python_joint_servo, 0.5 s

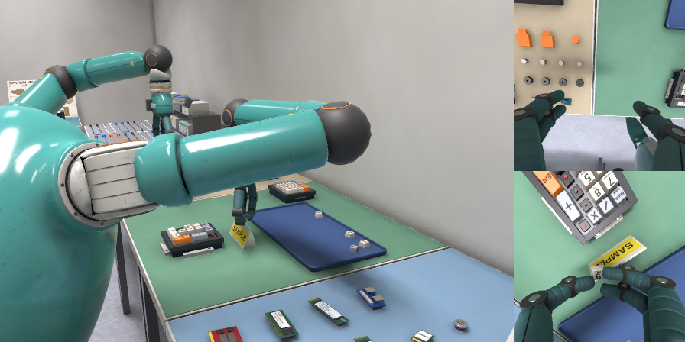R joints 116 73 -73 126 100 -88 49, 417 -157 54, 0 0 -100, 85 52 0, 7, tips 0 -15 130, 12 12 131, -12 8 129. L joints 130 75 -73 108 -69 99 -49, 473 186 171, 0 0 -100, -41 -91 0, 97, tips 0 58 145, 12 -57 146, -12 -57 147. Torso joints 342. Base. Camera -238 -799 417, 71 65 -26, 67 -74 -3
right.servo_j([2.020, 1.269, -1.273, 2.202, 1.744, -1.539, 0.848])
right.gripper.move(0.007)
right.move_thumb(0.000, -0.015, 0.130)
right.move_index(0.012, 0.012, 0.131)
right.move_middle(-0.012, 0.008, 0.129)
left.servo_j([2.262, 1.305, -1.273, 1.892, -1.201, 1.725, -0.860])
left.gripper.move(0.097)
left.move_thumb(0.000, 0.058, 0.145)
left.move_index(0.012, -0.057, 0.146)
left.move_middle(-0.012, -0.057, 0.147)
torso.move(0.342)
base.move(0.000, 0.000, 0.000)

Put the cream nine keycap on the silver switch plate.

right.servo_j([2.044, 1.038, -1.252, 2.293, 1.725, -1.551, 0.673])
right.gripper.move(0.000)
right.move_thumb(0.000, -0.013, 0.128)
right.move_index(0.012, 0.007, 0.128)
right.move_middle(-0.012, 0.007, 0.129)
left.servo_j([2.263, 1.305, -1.273, 1.892, -1.201, 1.725, -0.859])
left.gripper.move(0.098)
left.move_thumb(0.000, 0.058, 0.146)
